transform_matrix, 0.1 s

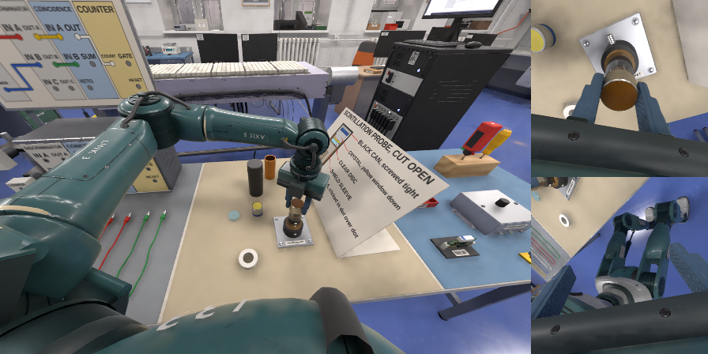R 279 -292 274, -2 53 -85, -12 -84 -52, 110. L 433 42 120, -1 2 -100, -21 -98 -2, 37. Base. Head 18 41. Camera 109 26 498, 72 23 -66, 31 -95 0
right matrix: 0.992 -0.122 -0.019 0.279 -0.094 -0.845 0.527 -0.292 -0.080 -0.521 -0.850 0.274; gripper: 0.110
left matrix: 0.979 -0.206 -0.007 0.433 -0.205 -0.979 0.017 0.042 -0.010 -0.015 -1.000 0.120; gripper: 0.037
base: 0.000 0.000 0.000
head: 0.316 0.716

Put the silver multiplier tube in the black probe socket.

right matrix: 0.992 -0.122 -0.019 0.279 -0.094 -0.844 0.527 -0.292 -0.081 -0.521 -0.850 0.274
left matrix: 0.979 -0.205 -0.006 0.433 -0.205 -0.979 0.014 0.042 -0.008 -0.013 -1.000 0.115; gripper: 0.031
